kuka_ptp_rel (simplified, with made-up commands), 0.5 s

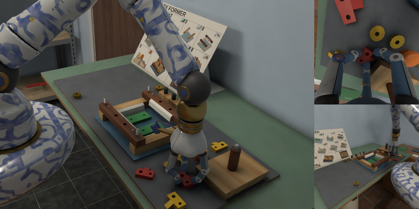R joints 1 49 -46 109 50 45 -74, 416 -266 28, -1 -1 -100, 100 -2 -1, 32, tips 0 -21 148, 22 15 148, -20 12 148. Torso joints 580. Base. Camera 1 -744 609, 48 71 -51, 84 -54 3

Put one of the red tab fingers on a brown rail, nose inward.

PTP_REL {A1 -13.15, A2 -10.11, A3 -8.82, A4 6.50, A5 -7.01, A6 4.37, A7 7.47}
GRIP(16.7)
